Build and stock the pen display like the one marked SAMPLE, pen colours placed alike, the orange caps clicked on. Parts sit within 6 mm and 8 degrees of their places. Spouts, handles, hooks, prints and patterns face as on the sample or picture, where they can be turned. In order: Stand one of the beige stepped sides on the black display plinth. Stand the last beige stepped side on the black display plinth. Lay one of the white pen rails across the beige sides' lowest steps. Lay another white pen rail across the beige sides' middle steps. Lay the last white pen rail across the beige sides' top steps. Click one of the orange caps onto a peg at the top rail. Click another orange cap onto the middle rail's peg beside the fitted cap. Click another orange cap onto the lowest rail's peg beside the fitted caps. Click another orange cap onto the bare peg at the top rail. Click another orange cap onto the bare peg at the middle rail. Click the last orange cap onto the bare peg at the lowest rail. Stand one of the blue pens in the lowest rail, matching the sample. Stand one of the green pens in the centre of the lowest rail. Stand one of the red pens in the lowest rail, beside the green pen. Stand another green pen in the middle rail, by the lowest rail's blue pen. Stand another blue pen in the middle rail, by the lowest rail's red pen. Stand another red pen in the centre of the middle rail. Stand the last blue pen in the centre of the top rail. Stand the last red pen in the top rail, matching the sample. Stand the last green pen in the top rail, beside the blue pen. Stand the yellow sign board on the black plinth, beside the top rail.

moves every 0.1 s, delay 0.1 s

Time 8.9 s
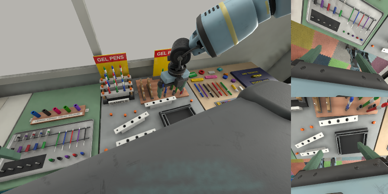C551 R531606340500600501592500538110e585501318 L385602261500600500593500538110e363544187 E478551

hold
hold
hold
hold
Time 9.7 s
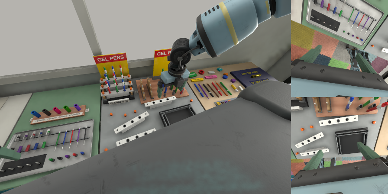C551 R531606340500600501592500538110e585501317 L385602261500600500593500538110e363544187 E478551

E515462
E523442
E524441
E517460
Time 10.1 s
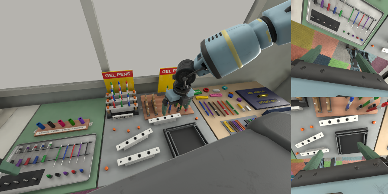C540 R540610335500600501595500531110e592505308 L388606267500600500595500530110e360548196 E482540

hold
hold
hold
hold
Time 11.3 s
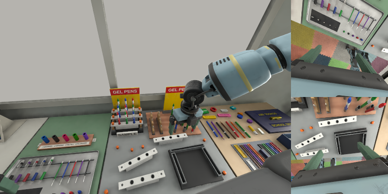C536 R545611335501600502597499526110e596506303 L389608270500600500596500527110e359550200 E484536

R519492508503504499500
R522491508503505499500
R525489508503506498500
R528488507503507498500
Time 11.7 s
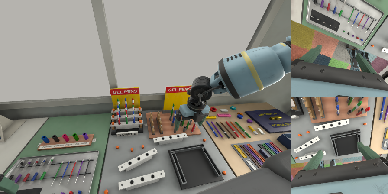C536 R554607338502600506598497519110e603504298 L389608270500600500596500527110e359550200 E484536

R530488507503507499500e518495482
R533488506503507499500
R534488504503508499500
R534490502503509499500
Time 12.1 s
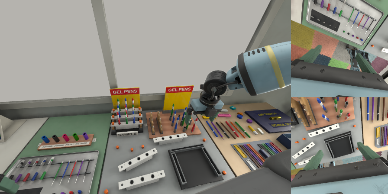C536 R568601341505599510600495508110e612504289 L389608271500600500596500527110e359550200 E484536

R535491500502509500500
R534493497501509501500
R533495495501509501500e523510477
R530498494501509501500e524514477
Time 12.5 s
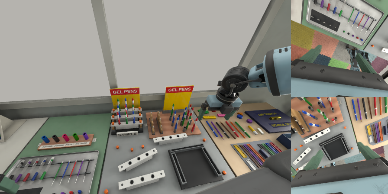C536 R582598341505599512600495495110e620505282 L389608271500600500596500527110e359550200 E484536

R527502492500508502500e523516478
R524504491500507503500e522519479
R519507490499507504500e521523481
R514511490498506504500e519526485
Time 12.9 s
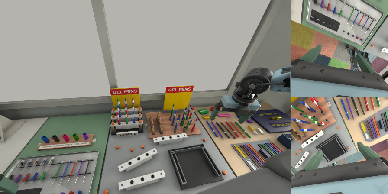C536 R595599337502599512598500482110e633515269 L389608270500600500596500527110e359550200 E484536

R509513490498504505500e517528487
R504514491498503505500e515530489
R499516492497502505500e513532493
R494517493497500505500e510533497
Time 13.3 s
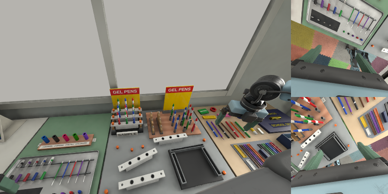C536 R599605333495600508597507475110e640529265 L389608270500600500596500527110e359550200 E484536

R489516495497499505500e507532501
R484517495497497505500e504533505
R481515498497496504500e503531506
R478512499498495504500e500529512
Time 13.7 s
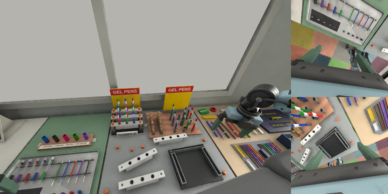C536 R593612330487599504597514478110e642543266 L389608270500600500596500527110e359550200 E484536

R476511500498494503500
R474509502498493502500
R473509502498492501500
R473504503499492501500e491517520
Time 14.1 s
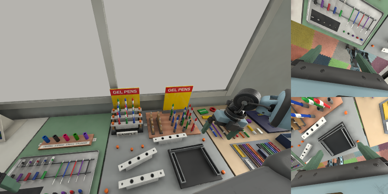C536 R582618332483599498598517487110e639555274 L389609271500600500596500527110e358550201 E484536

R474503503500491500500e490511521
R473500504501490499500e488509523
R475497504501491498500e488508521
R478498504500491498500e487506521
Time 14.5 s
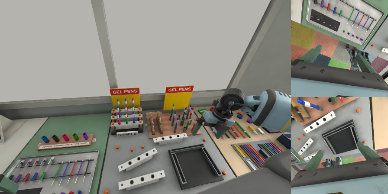C536 R572618332484599496599516499110e636558280 L389607270500600500596500527110e359550200 E484536

R480497504501491497500e488502520
R482496505502492496500e488500519
R484495504502493496500e488499517
R486494504502493497500e489497515
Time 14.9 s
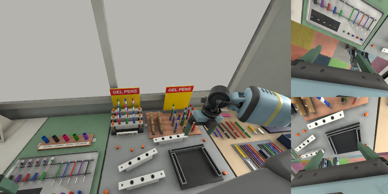C536 R562616334490599496599511513110e629559291 L389607270500600500596500527110e359549199 E484536

R487495504502494497500e489497514
R490496504502495496500e490497513
R492495503502495497500e491495511
R493497502501496497500e492496509
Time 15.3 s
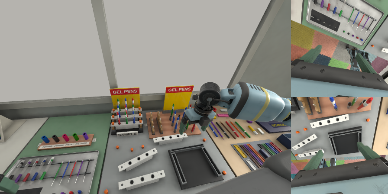C536 R557614336496600499597505522110e625558297 L389608270500600500596500527110e359550200 E484536

R494496502501497497500e493496508
R495496503501497498500e495496506
R497499502501498499500
R498498501501499499500
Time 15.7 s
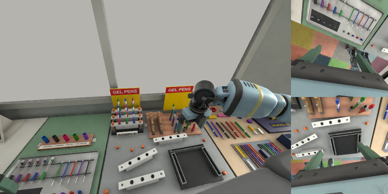C536 R554613337499600500596501527110e623556299 L389608270500600500596500527110e359550200 E484536

hold
R500500500
hold
hold
R497503506500500500460
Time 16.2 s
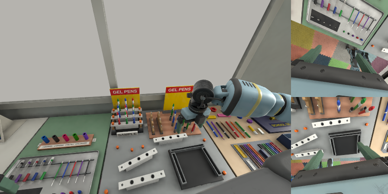C536 R554612337500600501596500528110e622556300 L389608270500600500596500527110e359550200 E484536

R492507514501500500460
R485512525503502501460
R480516535505503502460
R477519542507504501460
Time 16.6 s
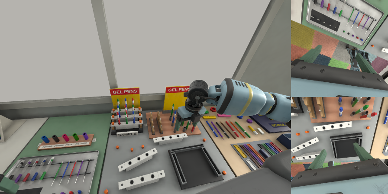C536 R549616345499600504597500526073e615559306 L389608270500600500596500527110e359550200 E484536

R475520545508505501466
R474520546508505502500e468508520
R474520546508504502500
R474520546508504502500
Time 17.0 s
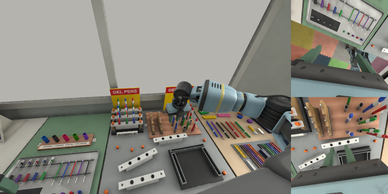C536 R540624362498599513598500520032e605562312 L389608270500600500596500527110e359550200 E484536

R474520546508505502500
R476518542507505501500
R480515536506504501500
R486511525505502501500
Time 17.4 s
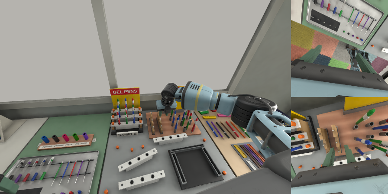C536 R528634383497597524599500512032e584568320 L389608270500600500596500527110e359550199 E484536

R492506515
hold
R499501502
hold
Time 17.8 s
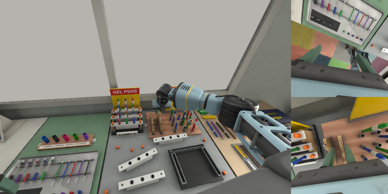C536 R524636389497596527599500511032e580569321 L389608270500600500596500527110e359550200 E484536

R500500500
hold
hold
hold
R503507499
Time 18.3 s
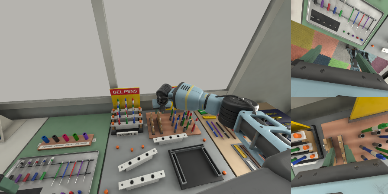C536 R524636389497596527599500511032e580569321 L389608270500600500596500527110e359550200 E484536

R505514497500501500500
R504521498
R501523500
R499526500
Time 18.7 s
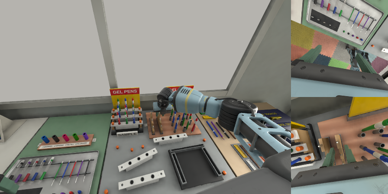C536 R526643388497596527599500510032e580572320 L389608270500600500596500527110e359550200 E484536

R499524500
R500518500
R500511500
hold
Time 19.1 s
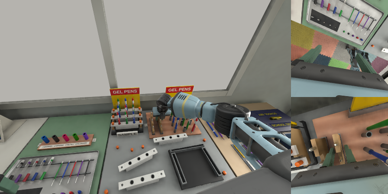C536 R526653388497596527599500510032e577577319 L389608270500600500596500527110e359550200 E484536

hold
hold
R500500500501500500475
hold
R500500500500500500500
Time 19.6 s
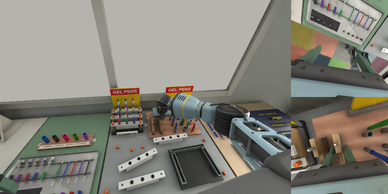C536 R526653388497596528599500510019e578577319 L389608270500600500596500527110e359550200 E484536

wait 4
R500500500
hold
hold
R500493500
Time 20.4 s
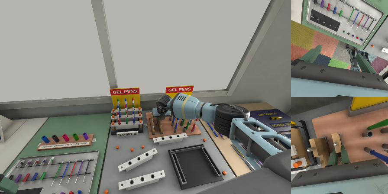C536 R526653388497596528599500510011e577577319 L389608270500600500596500527110e359550200 E484536

R500485499
R502476495
R504473486
R507477472500499500500
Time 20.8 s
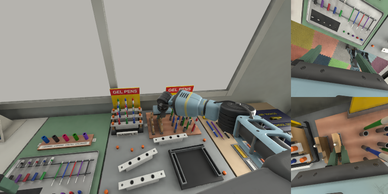C536 R526645386497596528599500510011e581574319 L389608270500600500596500527110e359550199 E484536

R509487458499498500500
R511495451499498500500
R512499449
R512501447499499500500
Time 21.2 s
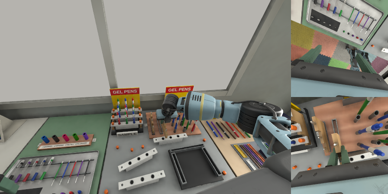C536 R530640368496596528599500513011e595571315 L389608270500600500596500527110e359550200 E484536

R511502447499498500500
R512502447499498500500
R512502447500498500500
R512502447
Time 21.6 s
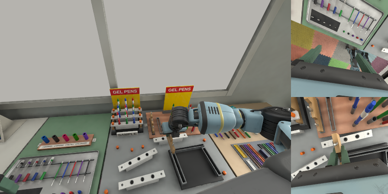C536 R536641342495596528599500516011e611571306 L389608270500600500596500527110e359550199 E484536

R511502449499499500500
R510504455499498500500e515499488
R509507462
R505508476
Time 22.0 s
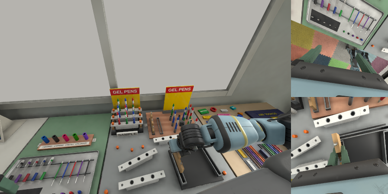C536 R541642322495596528598500518011e618571300 L389607270500600500596500527110e359550199 E484536

R502508489
R501506496
hold
hold
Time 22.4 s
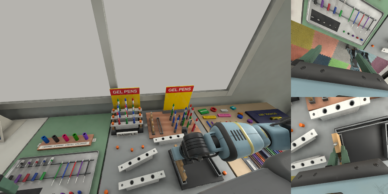C536 R542645319495596528598500518011e619572299 L389607270500600500596500527110e359550199 E484536

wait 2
R501505500
R503510500501500500500
R503513499
R501514500
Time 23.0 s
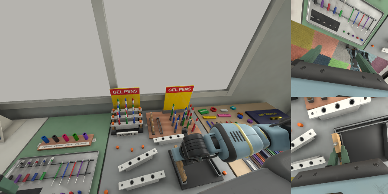C536 R542648319495596528598500518011e619573298 L389607270500600500596500527110e359550199 E484536

R500512500
R500509501
R500505501
hold
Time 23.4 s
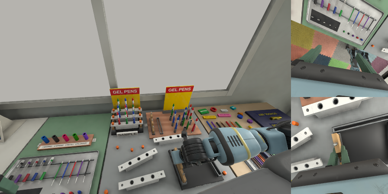C536 R543652319495596528598500518011e618575298 L389607270500600500596500527110e359550199 E484536

hold
R500500500501500500512
hold
hold
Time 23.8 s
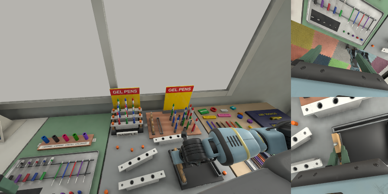C536 R543652319495596529598500518015e618575298 L389607270500600500596500527110e359550199 E484536

hold
hold
hold
R500493500
R500484501500500500508
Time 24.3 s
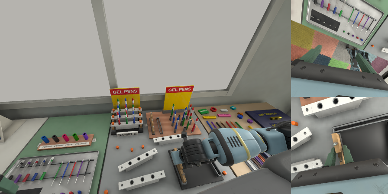C536 R543651319495596529598500518023e619575298 L389607270500600500596500527110e359550199 E484536

R500472501
R499463502
R496460510
R492464520499501499500
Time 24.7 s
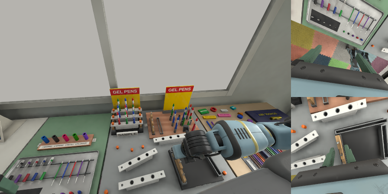C536 R542636321495596529598500518031e620569299 L389607270500600500596500527110e359550199 E484536

R486477532
R481491542500501500500e478495520
R479500547
R478504548500501500500
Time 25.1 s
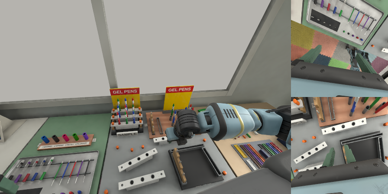C536 R534630338496596528599500516031e611567307 L389607270500600500596500527110e359550199 E484536

R478506547500502500500
R479505548
R479505548501501500500
R478506548501501500500
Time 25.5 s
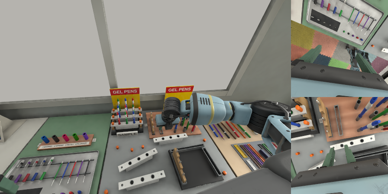C536 R524633359497596528599499514031e597569315 L389607270500600500596500527110e359550199 E484536

R478506548500501500500
R479506548501501500500
R481505543501501500500
R484504536501501500500
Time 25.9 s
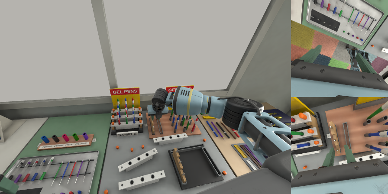C536 R515635379497596527599499512031e579570320 L389607270500600500596500527110e359550199 E484536

R489503525
R494503515
hold
hold
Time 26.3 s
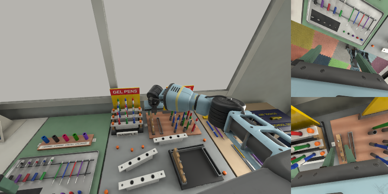C536 R512636386497596528599499512031e571571322 L389607270500600500596500527110e359550199 E484536

R500500500
hold
hold
R501508501500501500500
R501515501
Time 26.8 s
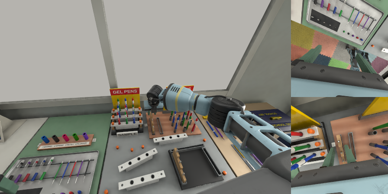C536 R512638387497596528599499511031e571571322 L389607270500600500596500527110e359550199 E484536

R500521500
R500523500500501500500
R500525499
R500523500
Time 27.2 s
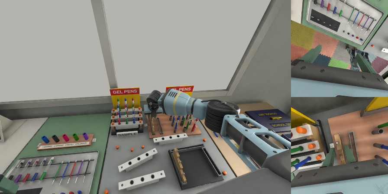C536 R512646387498596528599499510031e569575321 L389607270500600500596500527110e359550199 E484536

R500517500
R500511500
R500505500
hold
